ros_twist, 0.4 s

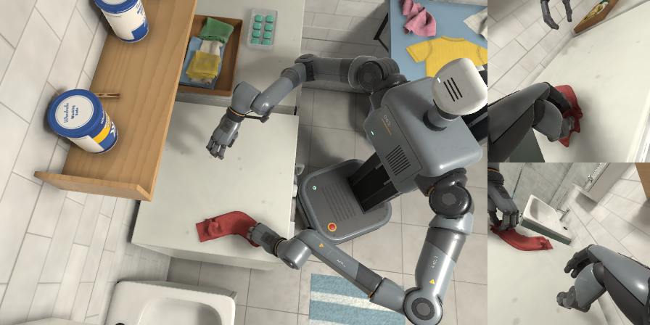R 607 -222 995, 16 9 -98, 84 52 19, 40, tips 17 19 123, 26 75 124, 6 75 124, -15 75 121. L 579 89 868, 6 -6 -100, -56 82 -9, 0, tips 18 -45 118, 25 -61 123, 6 -62 123, -14 -62 121. Base. Camera 692 213 2095, -11 -31 -94, -94 34 0

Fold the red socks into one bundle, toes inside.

right_twist: {linear: {x: 0.000, y: 0.000, z: 0.000}, angular: {x: 0.00, y: 0.00, z: 0.00}}
right_gripper: {position: 0.040}
right_thumb: {thumb_x: 0.000, thumb_y: 0.000, thumb_z: 0.000}
right_index: {index_x: 0.000, index_y: 0.000, index_z: 0.000}
right_middle: {middle_x: 0.000, middle_y: 0.000, middle_z: 0.000}
right_ring: {ring_x: 0.000, ring_y: 0.000, ring_z: 0.000}
left_twist: {linear: {x: 0.007, y: -0.011, z: 0.001}, angular: {x: -0.06, y: -0.04, z: 0.00}}
left_gripper: {position: 0.000}
left_thumb: {thumb_x: 0.002, thumb_y: -0.014, thumb_z: -0.007}
left_index: {index_x: 0.000, index_y: 0.012, index_z: -0.002}
left_middle: {middle_x: 0.000, middle_y: 0.009, middle_z: -0.004}
left_ring: {ring_x: 0.001, ring_y: 0.007, ring_z: 0.000}
cmd_vel: {linear: {x: 0.000, y: 0.000}, angular: {z: 0.000}}
